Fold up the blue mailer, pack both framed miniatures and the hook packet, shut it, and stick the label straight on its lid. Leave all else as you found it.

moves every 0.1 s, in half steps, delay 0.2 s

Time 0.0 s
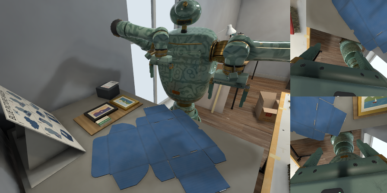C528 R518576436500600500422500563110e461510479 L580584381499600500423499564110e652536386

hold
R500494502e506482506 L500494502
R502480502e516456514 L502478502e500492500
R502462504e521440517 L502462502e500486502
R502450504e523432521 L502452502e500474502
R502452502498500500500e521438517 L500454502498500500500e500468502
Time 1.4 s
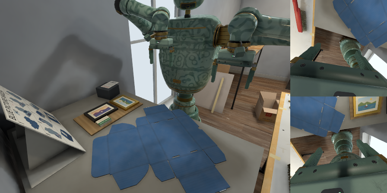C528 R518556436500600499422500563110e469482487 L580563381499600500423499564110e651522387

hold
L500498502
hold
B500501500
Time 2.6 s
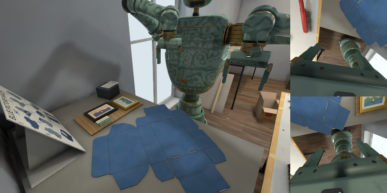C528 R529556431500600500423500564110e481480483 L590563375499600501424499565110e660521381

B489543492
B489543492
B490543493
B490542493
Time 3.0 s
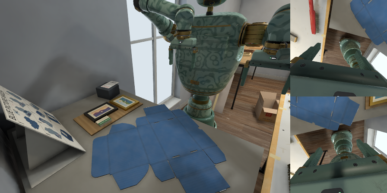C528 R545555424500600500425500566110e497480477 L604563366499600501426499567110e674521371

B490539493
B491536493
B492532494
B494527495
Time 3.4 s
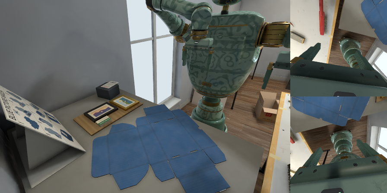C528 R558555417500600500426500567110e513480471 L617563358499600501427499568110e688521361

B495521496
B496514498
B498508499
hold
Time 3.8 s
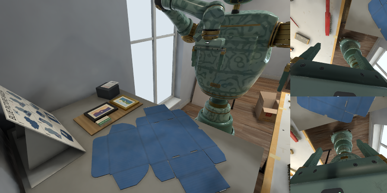C528 R568555412500600500427500568110e524480466 L626563352499600501428499569110e697521353

hold
hold
hold
hold
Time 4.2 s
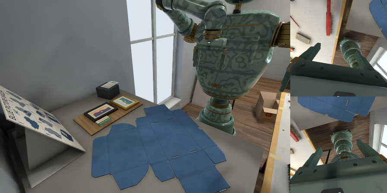C528 R570555411500600500427500569110e526480465 L627563351499600501428499570110e699521352

R492506500498492502495 L478508497498500504493
R480514501498484506486 L454518491496500508480
R468524501496478508500 L428526486496502512500
R462530501494470510491 L407534483494502516487
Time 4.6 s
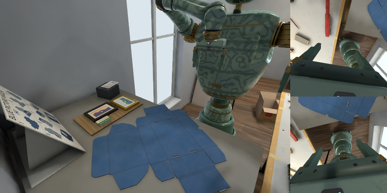C528 R569556411499600499424499565096e525481465 L624564351497600500428498570093e697521352

R460532501494466512500 L399538481492502516500
R460530499496466514492 L399538481493502518487
R460530499496468512500 L399538481493502520500
R460530499494468512491 L399536481493500518487
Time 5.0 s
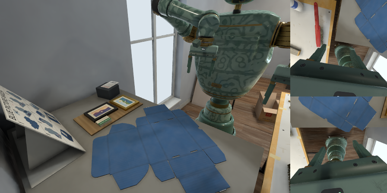C528 R560563411491599494412495546079e520486467 L603572346487599496430494571065e685524347

R460530499494468512500 L399536481493500518500
R460530499494468512491 L399536481493502520486
R462532499494466512500 L401536481491502520500
R462530499494466512491 L399536481491502520487
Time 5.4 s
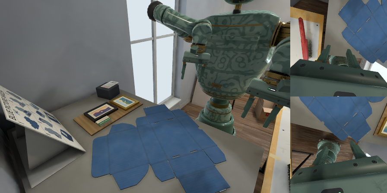C528 R551570410484598488404487523061e515493469 L581581342474596492431488572039e670531344

R462530501494468512500 L399536481493502518500
R460530499494468512491 L399536481493502518487
R462530499494468512500 L399534481493500520500
R462530499494466512491 L401536481493500520489
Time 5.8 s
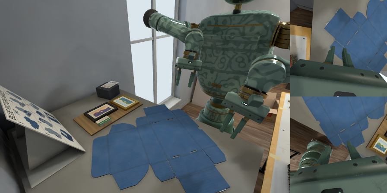C528 R542577410479596479402479498043e509501473 L559589337462592488434483574012e654539345

R462530499494466512500 L409544481493502518500
R462530499494468512491 L420552484492502516500
R464530499494468512500 L452554491
R464530499494468512491 L484548496
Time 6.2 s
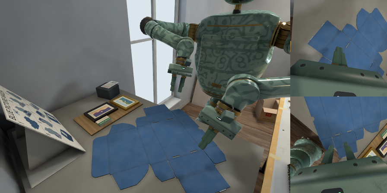C528 R533584409478593470408469475025e503510480 L538598333451586484438478575000e639547351

R464530499494468512500 L500528500
R464530499494466512492
R464530499492466512500 L500498500
R464532499492468512494
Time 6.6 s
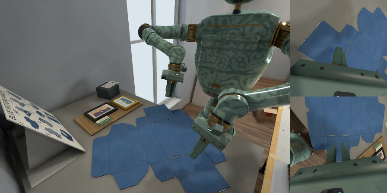C528 R526591409478590461419461456016e500518488 L534607332448584483438477576000e633553355

R468538499494470512500
R474544499496476508500
R486548500498486504500
R494546502
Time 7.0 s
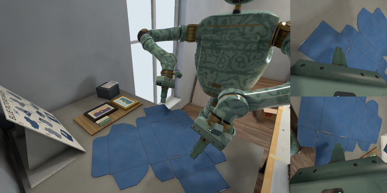C528 R517600408481585452438451439000e498526495 L534607332448584483438477576000e633553355

R500528500
hold
hold
hold
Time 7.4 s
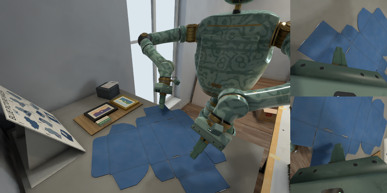C528 R516608408482585451441451436000e498531496 L534607332448584483438478576000e633553355

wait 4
R502508502 L502510500
R504518502 L504520502
R504522500 L504524502
R502522500 L504522502
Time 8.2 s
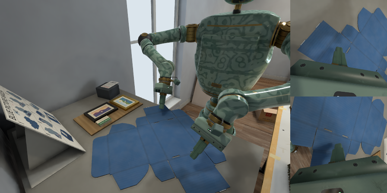C528 R516608408482585450441450437000e498532496 L534608332448584483438478576000e633553355

R502524502 L504522502
R504522502 L504522502
R502520502 L504520502
R500516500 L502516500e500502502
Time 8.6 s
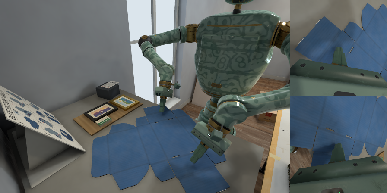C528 R516614408482585451441450437000e499536495 L535613332448584483438477576000e634556356

R500516500 L500514500e498500502
R500514502 L502514502
R498510504 L514510508
L526510513
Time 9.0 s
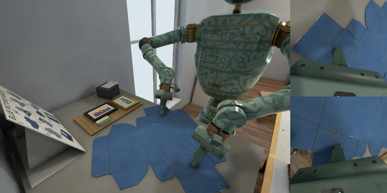C528 R516618408482585450441450437000e499538494 L535617332448584483439478576000e633557357

R494508506 L539510519
R492508508 L547510523
R492508508 L553512526
R492508506 L557512528
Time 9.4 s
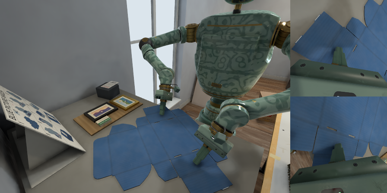C528 R516618409482585450441450437000e499539495 L539617335447583482439477576000e639557355

R490508506 L561510532500500498500
R490508504 L563512536
R492508502 L561512540
R492508500 L563512544
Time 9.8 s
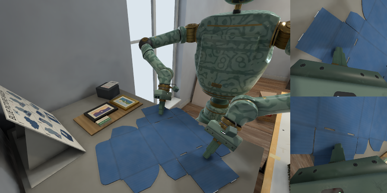C528 R515618410482585450441450437000e499538496 L551617341446582482439477576000e651559352

R494508498 L561510544e550496497
R494508496 L559510544
R496508496 L553510544
R498508494 L549510543
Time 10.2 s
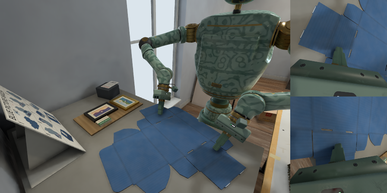C528 R514618409482585450441450437000e499538496 L563617349446582481439477576000e663559351

R500508494 L545510541
R500506492 L541510539
R500506492 L533510533
R502508494 L527510525
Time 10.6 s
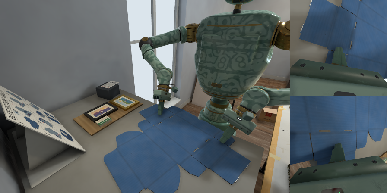C528 R514618408482585450441450437000e499538495 L573617358447582481439477576000e672559352

L517510518
hold
R500508498
hold
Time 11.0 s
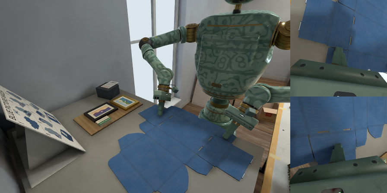C528 R514618407482585450441450437000e499538494 L579617363447583482439477576000e676559352

L504508506
R498508498 L510508516
L517508528
R496508498 L521508539
R496508498 L523510547
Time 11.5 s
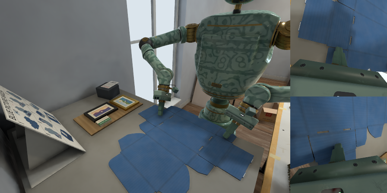C528 R514618407482585450441450437000e499538494 L579617364447583482439478576000e677559353

R496508498 L521510543
R496508498 L517510538
L511510524
hold
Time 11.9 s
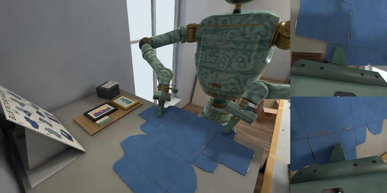C528 R514618407482585450441450437000e499538494 L584617372447583482439478576000e679561354

hold
hold
R500490500 L500490504e496490492
R506476502e496482502 L494476502e490484488
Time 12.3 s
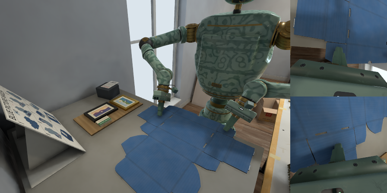C528 R513618407482585450441450437000e499538494 L585617374447583482439478576000e679562355

R532474511496500502500e498490508 L468474487508502500500
R563484524492498502500e500508512 L441482478516504500500
R575494528492496502500 L427492474518504501500
R575502528492496500500 L423496472518504501500
